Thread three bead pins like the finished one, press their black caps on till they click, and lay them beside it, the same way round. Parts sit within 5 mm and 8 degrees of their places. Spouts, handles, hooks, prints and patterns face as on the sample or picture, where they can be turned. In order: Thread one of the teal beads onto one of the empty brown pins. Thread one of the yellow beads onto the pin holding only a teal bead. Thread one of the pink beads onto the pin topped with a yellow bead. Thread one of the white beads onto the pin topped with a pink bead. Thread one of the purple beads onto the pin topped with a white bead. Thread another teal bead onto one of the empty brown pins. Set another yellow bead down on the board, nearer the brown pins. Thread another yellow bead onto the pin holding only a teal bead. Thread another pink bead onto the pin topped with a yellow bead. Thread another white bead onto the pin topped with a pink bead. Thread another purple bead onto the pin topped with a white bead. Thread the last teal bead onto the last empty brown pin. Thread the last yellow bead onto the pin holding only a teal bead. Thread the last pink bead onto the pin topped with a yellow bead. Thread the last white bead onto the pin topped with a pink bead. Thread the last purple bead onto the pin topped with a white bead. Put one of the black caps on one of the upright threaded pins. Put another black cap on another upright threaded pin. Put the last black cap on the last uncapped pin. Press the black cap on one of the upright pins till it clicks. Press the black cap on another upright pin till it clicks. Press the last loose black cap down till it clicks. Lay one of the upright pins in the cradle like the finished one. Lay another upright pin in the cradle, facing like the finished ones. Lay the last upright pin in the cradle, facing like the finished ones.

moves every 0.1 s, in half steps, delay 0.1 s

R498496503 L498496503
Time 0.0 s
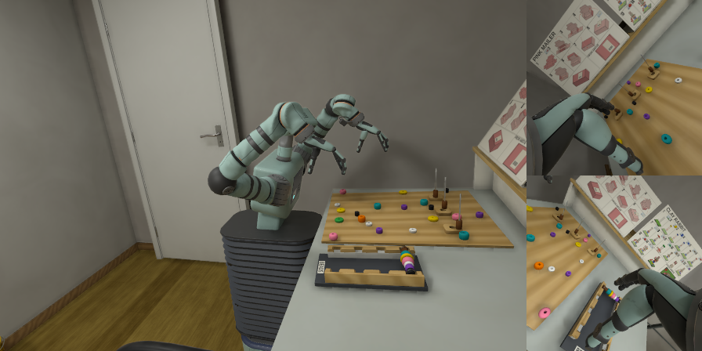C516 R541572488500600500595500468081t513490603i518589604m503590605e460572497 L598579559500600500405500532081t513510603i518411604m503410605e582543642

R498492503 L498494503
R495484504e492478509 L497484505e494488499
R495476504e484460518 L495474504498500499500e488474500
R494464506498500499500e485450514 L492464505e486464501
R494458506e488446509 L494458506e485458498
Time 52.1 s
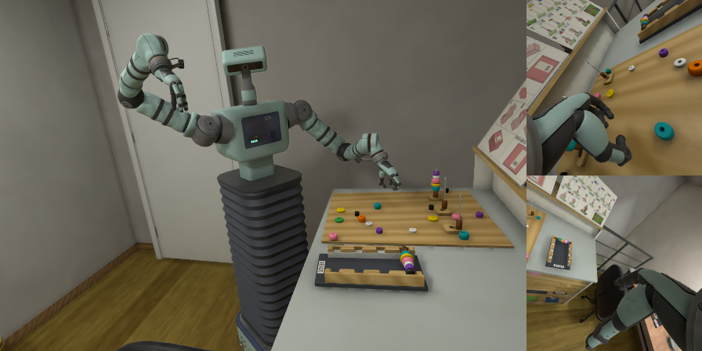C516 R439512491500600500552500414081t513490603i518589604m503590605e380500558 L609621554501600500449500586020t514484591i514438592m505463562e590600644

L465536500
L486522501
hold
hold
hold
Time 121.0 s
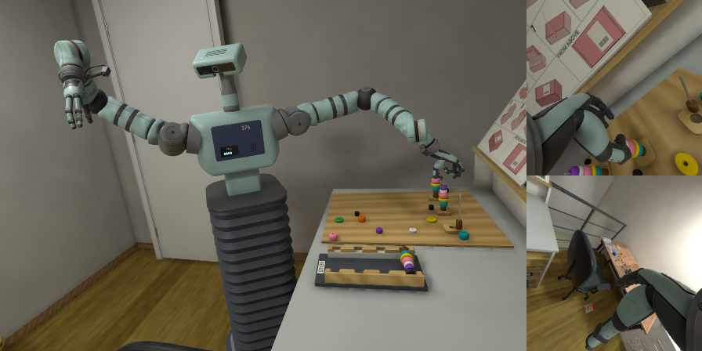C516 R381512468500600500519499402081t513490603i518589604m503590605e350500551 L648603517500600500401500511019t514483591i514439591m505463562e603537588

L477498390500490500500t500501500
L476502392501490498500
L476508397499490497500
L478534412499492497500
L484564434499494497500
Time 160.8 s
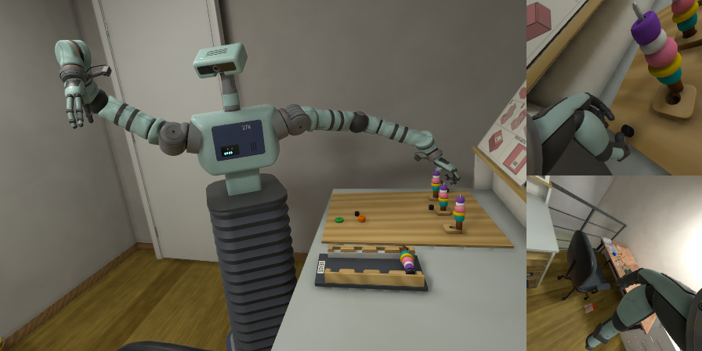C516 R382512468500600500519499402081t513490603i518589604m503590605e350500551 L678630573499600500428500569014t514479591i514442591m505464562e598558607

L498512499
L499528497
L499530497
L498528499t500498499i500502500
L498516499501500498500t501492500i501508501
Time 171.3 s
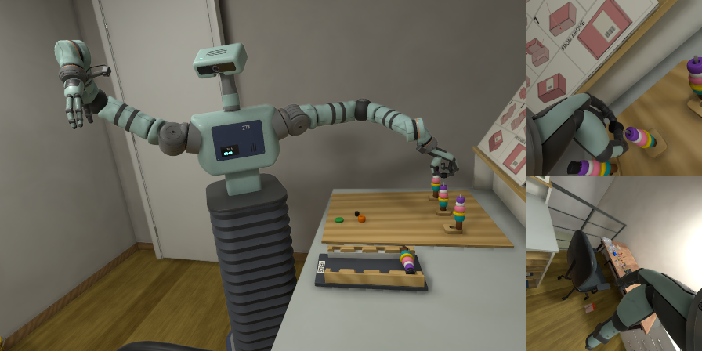C516 R382512468500600500519500402081t513490603i518589604m503590605e350500550 L650604527500600500401500516007t515475590i516449592m506462554e601545600

L498516499i500503498
L500514500t500499500i500501500
L500512500t500501500i500499500e501502494
L500508500t500502500i500499500
Lt500503500i500498499
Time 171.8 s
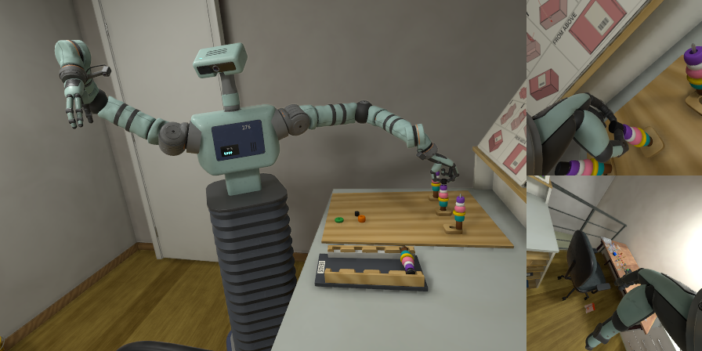C516 R382512468500600500519499402081t513490603i518589604m503590605e349500550 L650609527500600500401500516008t514476590i515448592m506462554e602547599

Lt500503501i500498500
Lt500504500i500496500
Lt499502500i499495500m500501504
Lt500501500m500500505
L497494501m500500505
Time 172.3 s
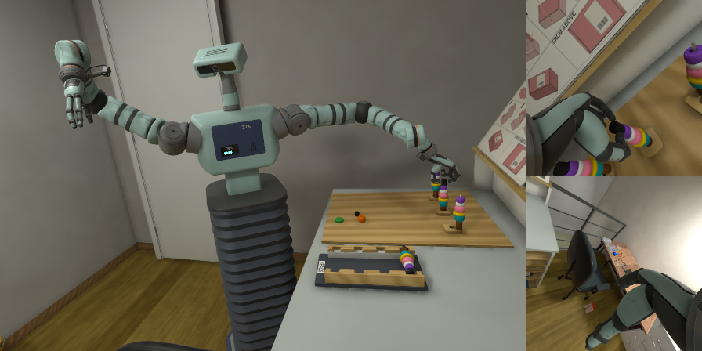C516 R382512468500600500519500402081t513490603i518589604m503590605e349500550 L651609527500600500401500516014t514480590i515443592m506463556e602547599

L496476502m500500505
L493458503
L473450507497506501500
L450456514493512503500
L428484519492520505500
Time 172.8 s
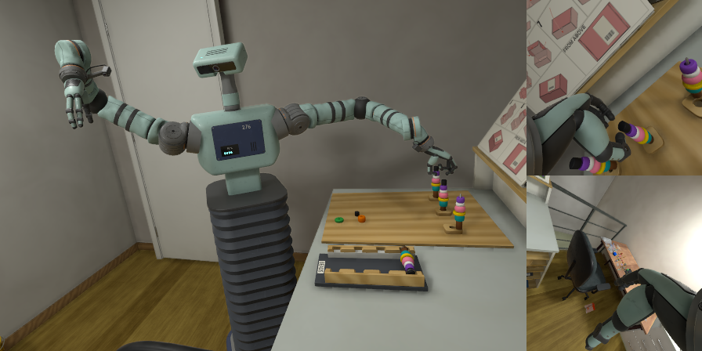C516 R382512467500600500519500402081t513490603i518589604m503590605e349500550 L646601528499600498402500519015t514480591i514442591m505463562e601543602

L409512522490526505500
L402528523488526509500
L402536523488526509500
L401540520489528507500
L400540519488528509500
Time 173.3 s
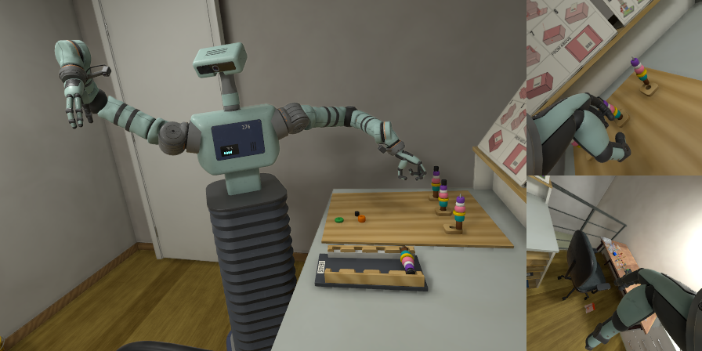C516 R382512468500600500519500402081t513490603i518589604m503590605e349500550 L621607533493599489409498542015t514480591i514442591m505463562e592553620

L399540521488526509500
L399540521488526509500
L400540519488528509500
L400540519489528507500t500499500
L403544518489524507500
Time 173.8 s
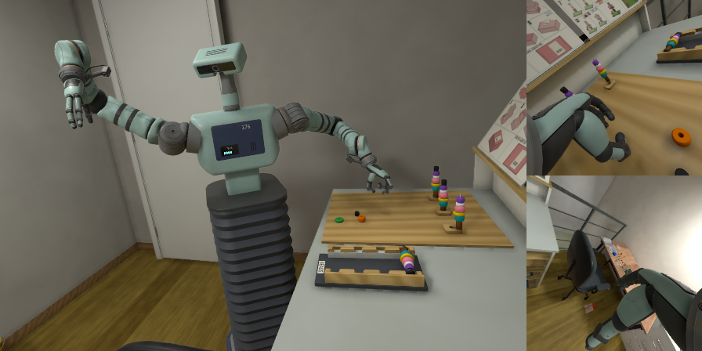C516 R382512468500600500519499402081t513490603i518589604m503590605e349500550 L593618539483597481423499564015t514480591i514442591m505463562e578564634

L411548516490522508500
L438546509493518508500
L466538505495512504500
L487522502
hold
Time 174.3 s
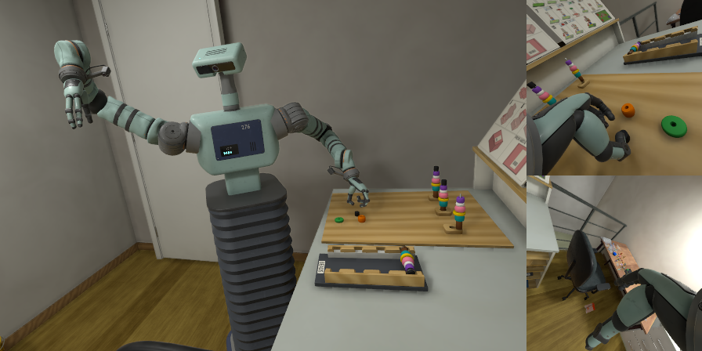C516 R381512468500600499519499402081t513490603i518589604m503590605e349500550 L576629542475594477434501575014t514479591i514442591m505463562e565571641

L501500498
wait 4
L501498498
hold
hold
L501512498
L500526496
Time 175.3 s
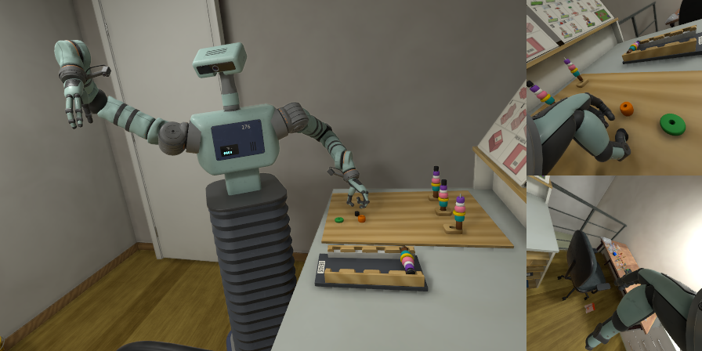C516 R382512468500600499519499402081t513490603i518589604m503590605e349500550 L576630542475594478434500575014t514479591i514442591m505463562e565571641

L499532497
L501528498t500498500i500503500
L501516498t500492500i500508500
L501506498t500497500i500501500
Lt500497499i500502499m500500499
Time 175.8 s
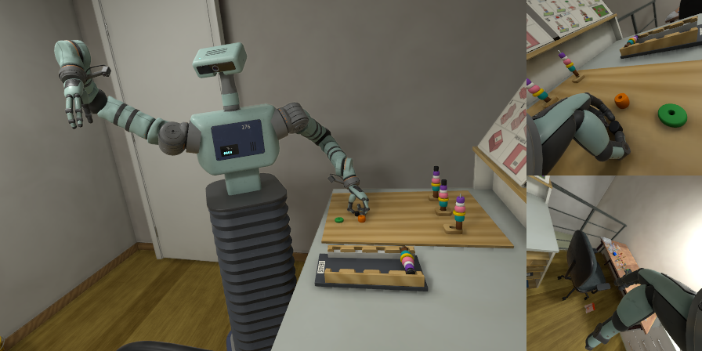C516 R382512468500600499519499402081t513490603i518589604m503590605e349500550 L576637542475594477434500575010t514477591i514445592m506463562e563576640

Lt500503499i500501499m500500501
Lt500500499i501505499m500500499
Lt500498498i501506498m500500497
L502494501t500496498i501506498m500500497
L503480499t501495498i501505498m500500497
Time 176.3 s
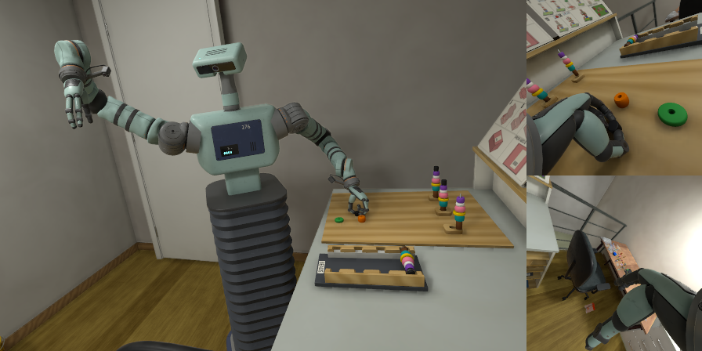C516 R382512468500600499519499402081t513490603i518589604m503590605e349500550 L576638542475594478434500575007t514476590i515449591m506463561e563576640

L507464492m500500497
L528454477i501506498
L550450460499500502500t500495499m500500497
L565452446
L573460441
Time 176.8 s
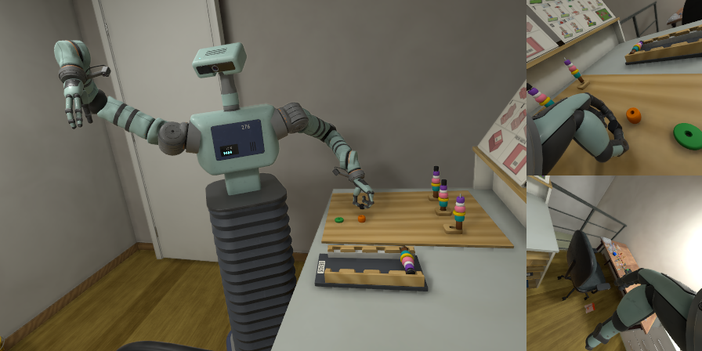C516 R381512468500600499519499402081t513490603i518589604m503590605e349500550 L582628537474594477434500575006t515475590i515449591m506463556e572571636

L575464442t500495498m500500498
L573464441
L573462441
L572464443m500499499
L571464445
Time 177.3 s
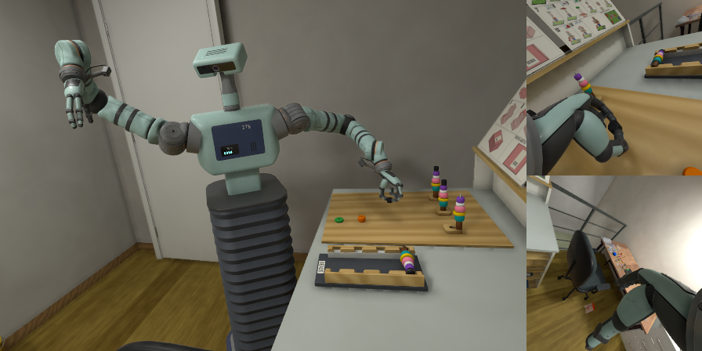C516 R382512468500600500519499402081t513490603i518589604m503590605e349500550 L602618521474594477434500575006t515475590i515449591m506463554e590561620

L572464443
L572464443
L572464443
L572464443
L572464443
